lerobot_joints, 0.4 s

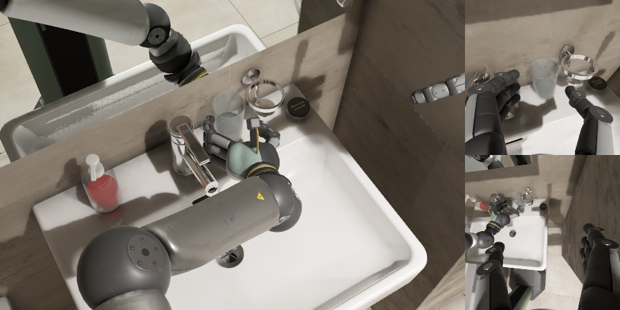R joints 21 110 8 130 -66 17 -135, 474 -373 357, 57 16 -81, 11 -99 -11, 126, tips 0 -75 145, 23 74 147, 0 74 147, -23 74 147. L joints 95 -7 -126 81 -33 -54 -122, 697 -139 99, 90 -21 -39, -28 -95 -14, 76, tips 0 48 145, 23 -46 147, 0 -46 147, -23 -46 147. Torso joints 757. Camera 155 187 1048, 45 -26 -85, -50 -86 0
{"right_j1.pos": 21.3, "right_j2.pos": 110.1, "right_j3.pos": 8.5, "right_j4.pos": 129.7, "right_j5.pos": -66.0, "right_j6.pos": 17.1, "right_j7.pos": -134.7, "right_grip.pos": 100, "right_thumb_x.pos": 0.0, "right_thumb_y.pos": -75.3, "right_thumb_z.pos": 145.1, "right_index_x.pos": 23.0, "right_index_y.pos": 73.6, "right_index_z.pos": 146.7, "right_middle_x.pos": 0.0, "right_middle_y.pos": 73.6, "right_middle_z.pos": 146.7, "right_ring_x.pos": -23.0, "right_ring_y.pos": 73.6, "right_ring_z.pos": 146.7, "left_j1.pos": 94.9, "left_j2.pos": -7.0, "left_j3.pos": -125.6, "left_j4.pos": 81.2, "left_j5.pos": -33.3, "left_j6.pos": -54.4, "left_j7.pos": -121.9, "left_grip.pos": 60, "left_thumb_x.pos": 0.0, "left_thumb_y.pos": 48.1, "left_thumb_z.pos": 145.4, "left_index_x.pos": 23.0, "left_index_y.pos": -45.6, "left_index_z.pos": 146.8, "left_middle_x.pos": 0.0, "left_middle_y.pos": -45.6, "left_middle_z.pos": 146.8, "left_ring_x.pos": -23.0, "left_ring_y.pos": -46.1, "left_ring_z.pos": 146.7, "t1.pos": 756.8}

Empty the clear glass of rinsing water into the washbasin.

{"right_j1.pos": 21.2, "right_j2.pos": 110.1, "right_j3.pos": 8.5, "right_j4.pos": 129.6, "right_j5.pos": -65.9, "right_j6.pos": 17.1, "right_j7.pos": -134.7, "right_grip.pos": 100, "right_thumb_x.pos": 0.0, "right_thumb_y.pos": -75.3, "right_thumb_z.pos": 145.1, "right_index_x.pos": 23.0, "right_index_y.pos": 73.6, "right_index_z.pos": 146.8, "right_middle_x.pos": 0.0, "right_middle_y.pos": 73.6, "right_middle_z.pos": 146.8, "right_ring_x.pos": -23.0, "right_ring_y.pos": 73.6, "right_ring_z.pos": 146.8, "left_j1.pos": 94.4, "left_j2.pos": -7.9, "left_j3.pos": -126.8, "left_j4.pos": 78.5, "left_j5.pos": -31.4, "left_j6.pos": -52.8, "left_j7.pos": -122.9, "left_grip.pos": 61, "left_thumb_x.pos": 0.0, "left_thumb_y.pos": 48.0, "left_thumb_z.pos": 145.4, "left_index_x.pos": 23.0, "left_index_y.pos": -46.0, "left_index_z.pos": 146.8, "left_middle_x.pos": 0.0, "left_middle_y.pos": -46.0, "left_middle_z.pos": 146.8, "left_ring_x.pos": -23.0, "left_ring_y.pos": -46.0, "left_ring_z.pos": 146.8, "t1.pos": 757.0}
